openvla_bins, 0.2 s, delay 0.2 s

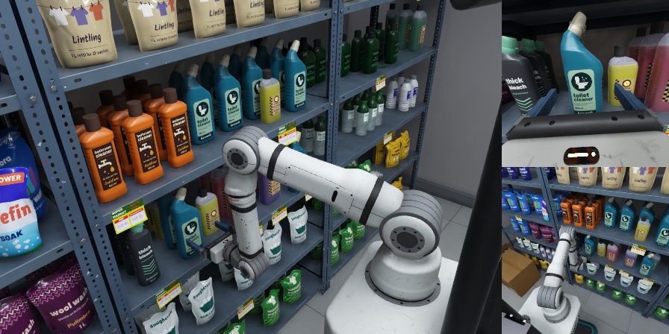R -151 216 1268, -72 -30 63, 69 -39 61, 110. Base. Camera 921, -6 -87 -49

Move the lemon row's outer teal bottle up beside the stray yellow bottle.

114 123 140 128 128 128 255 128 128 128
